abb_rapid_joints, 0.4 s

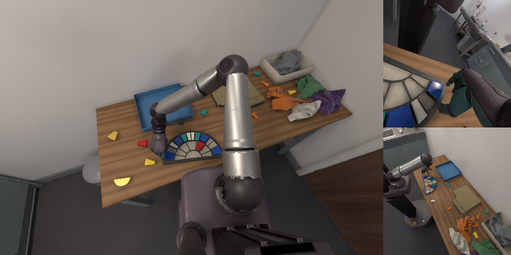R joints 1 69 53 100 -27 59 -113, 298 268 51, 0 0 -100, -99 15 0, 31, tips 15 15 125, 15 79 125, 6 43 74, -10 40 66, -21 39 60. Torso joints 755. Base. Camera 8 149 804, 49 -4 -87, -7 -100 0
MoveAbsJ [1.4,69.0,52.8,100.0,-26.6,58.7,-113.0], vmax, fine, tool0;
g_MoveTo 30.9;
Set_thumb [14.9,15.0,124.6];
Set_index [14.7,78.6,125.3];
Set_middle [6.3,43.2,73.8];
Set_ring [-9.9,39.9,66.1];
Set_little [-21.2,39.0,59.5];
Set_torso [755.3];
Set_base [0.0,0.0,0.0];

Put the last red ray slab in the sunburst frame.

MoveAbsJ [-13.2,76.3,53.7,73.0,-24.9,73.0,-115.1], vmax, fine, tool0;
g_MoveTo 27.5;
Set_thumb [14.7,16.8,124.5];
Set_index [14.6,76.6,125.2];
Set_middle [6.3,43.7,73.2];
Set_ring [-9.9,40.9,66.1];
Set_little [-21.4,39.4,59.2];
